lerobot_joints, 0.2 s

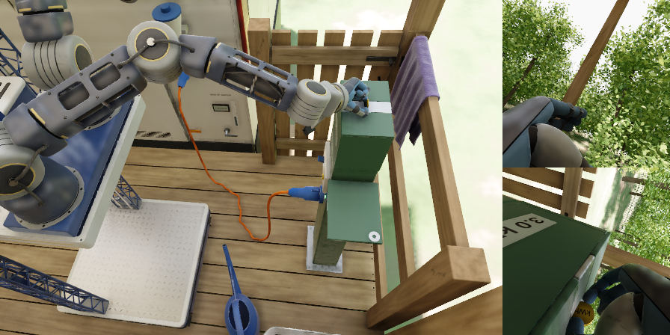R joints -47 78 -64 67 137 52 -160, 924 170 1110, 82 0 -57, 0 100 0, 13, tips 14 21 91, 15 56 92, 5 38 54, -9 36 48. L joints 99 32 21 134 96 96 -94, 456 417 1320, 77 -64 6, -56 -71 -43, 81, tips 13 10 103, 18 -89 104, 3 -89 105, -11 -90 102. Torso joints 718. Camera 768 -418 1757, -14 51 -85, 99 12 -9
{"right_j1.pos": -46.7, "right_j2.pos": 78.0, "right_j3.pos": -63.6, "right_j4.pos": 66.5, "right_j5.pos": 136.9, "right_j6.pos": 51.8, "right_j7.pos": -159.8, "right_grip.pos": 16, "right_thumb_x.pos": 14.4, "right_thumb_y.pos": 21.4, "right_thumb_z.pos": 90.9, "right_index_x.pos": 14.6, "right_index_y.pos": 55.5, "right_index_z.pos": 91.5, "right_middle_x.pos": 5.4, "right_middle_y.pos": 37.7, "right_middle_z.pos": 54.4, "right_ring_x.pos": -8.6, "right_ring_y.pos": 35.6, "right_ring_z.pos": 47.8, "left_j1.pos": 99.1, "left_j2.pos": 32.0, "left_j3.pos": 21.4, "left_j4.pos": 134.4, "left_j5.pos": 95.9, "left_j6.pos": 95.6, "left_j7.pos": -94.5, "left_grip.pos": 100, "left_thumb_x.pos": 12.6, "left_thumb_y.pos": 10.3, "left_thumb_z.pos": 103.3, "left_index_x.pos": 17.8, "left_index_y.pos": -89.0, "left_index_z.pos": 104.3, "left_middle_x.pos": 3.3, "left_middle_y.pos": -89.5, "left_middle_z.pos": 105.3, "left_ring_x.pos": -10.6, "left_ring_y.pos": -90.1, "left_ring_z.pos": 102.1, "t1.pos": 717.8}

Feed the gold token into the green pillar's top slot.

{"right_j1.pos": -46.7, "right_j2.pos": 78.0, "right_j3.pos": -63.6, "right_j4.pos": 66.5, "right_j5.pos": 136.9, "right_j6.pos": 51.8, "right_j7.pos": -159.8, "right_grip.pos": 18, "right_thumb_x.pos": 14.4, "right_thumb_y.pos": 18.9, "right_thumb_z.pos": 90.9, "right_index_x.pos": 14.6, "right_index_y.pos": 57.5, "right_index_z.pos": 91.5, "right_middle_x.pos": 5.4, "right_middle_y.pos": 37.8, "right_middle_z.pos": 54.3, "right_ring_x.pos": -8.6, "right_ring_y.pos": 35.6, "right_ring_z.pos": 47.8, "left_j1.pos": 99.1, "left_j2.pos": 32.0, "left_j3.pos": 21.4, "left_j4.pos": 134.4, "left_j5.pos": 95.9, "left_j6.pos": 95.6, "left_j7.pos": -94.5, "left_grip.pos": 100, "left_thumb_x.pos": 12.6, "left_thumb_y.pos": 10.3, "left_thumb_z.pos": 103.3, "left_index_x.pos": 17.8, "left_index_y.pos": -89.0, "left_index_z.pos": 104.3, "left_middle_x.pos": 3.3, "left_middle_y.pos": -89.5, "left_middle_z.pos": 105.3, "left_ring_x.pos": -10.6, "left_ring_y.pos": -90.1, "left_ring_z.pos": 102.1, "t1.pos": 717.8}
